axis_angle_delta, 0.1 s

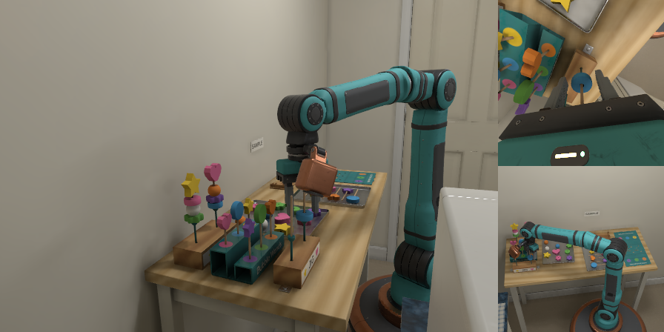R 428 440 121, -2 3 -100, -87 -49 0, 52. Camera 355 1215 413, 24 -94 -23, -97 -24 -4

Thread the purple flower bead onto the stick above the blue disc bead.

position: 0.0 0.0 1.2; rotation: 0.42 -0.90 -0.12 0.1
